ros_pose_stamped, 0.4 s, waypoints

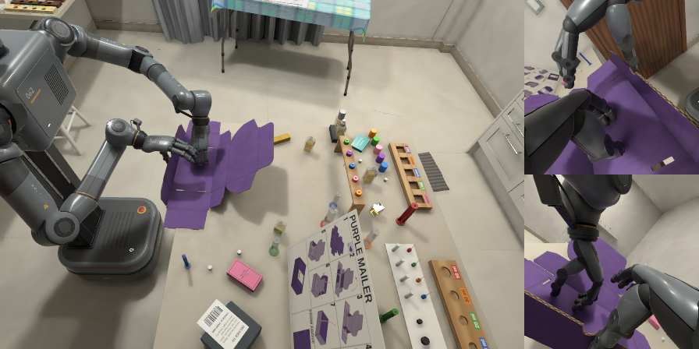R 485 -37 89, 50 -6 -87, 86 -11 50, 96, tips 17 -14 121, 29 108 123, 6 109 124, -18 109 120. L 537 29 20, 1 3 -100, -2 100 3, 39, tips 17 -19 124, 26 -75 125, 6 -74 125, -15 -75 121. Base. Camera 719 -745 941, 6 60 -80, 100 -2 6
right_pose: {position: {x: 0.4849, y: -0.0365, z: 0.0893}, orientation: {x: 0.723, y: 0.640, z: 0.172, w: 0.192}}
right_gripper: {position: 0.0960}
right_thumb: {thumb_x: 0.0170, thumb_y: -0.0144, thumb_z: 0.1212}
right_index: {index_x: 0.0292, index_y: 0.1077, index_z: 0.1227}
right_middle: {middle_x: 0.0056, middle_y: 0.1087, middle_z: 0.1238}
right_ring: {ring_x: -0.0182, ring_y: 0.1086, ring_z: 0.1201}
left_pose: {position: {x: 0.5369, y: 0.0293, z: 0.0203}, orientation: {x: -0.009, y: 1.000, z: 0.014, w: 0.005}}
left_gripper: {position: 0.0393}
left_thumb: {thumb_x: 0.0170, thumb_y: -0.0189, thumb_z: 0.1238}
left_index: {index_x: 0.0261, index_y: -0.0748, index_z: 0.1251}
left_middle: {middle_x: 0.0056, middle_y: -0.0745, middle_z: 0.1246}
left_ring: {ring_x: -0.0151, ring_y: -0.0753, ring_z: 0.1206}
base: {forward: 0.0000, left: 0.0000, turn_left: 0.000}

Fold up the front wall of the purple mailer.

right_pose: {position: {x: 0.5297, y: -0.0390, z: 0.0698}, orientation: {x: 0.740, y: 0.651, z: 0.114, w: 0.128}}
right_gripper: {position: 0.0891}
right_thumb: {thumb_x: 0.0190, thumb_y: -0.0074, thumb_z: 0.1232}
right_index: {index_x: 0.0297, index_y: 0.1076, index_z: 0.1226}
right_middle: {middle_x: 0.0056, middle_y: 0.1089, middle_z: 0.1238}
right_ring: {ring_x: -0.0186, ring_y: 0.1087, ring_z: 0.1200}
left_pose: {position: {x: 0.5346, y: 0.0307, z: 0.0128}, orientation: {x: -0.007, y: 1.000, z: 0.021, w: 0.002}}
left_gripper: {position: 0.0414}
left_thumb: {thumb_x: 0.0169, thumb_y: -0.0196, thumb_z: 0.1233}
left_index: {index_x: 0.0260, index_y: -0.0787, index_z: 0.1257}
left_middle: {middle_x: 0.0056, middle_y: -0.0744, middle_z: 0.1247}
left_ring: {ring_x: -0.0156, ring_y: -0.0750, ring_z: 0.1206}
base: {forward: 0.0001, left: 0.0000, turn_left: 0.000}
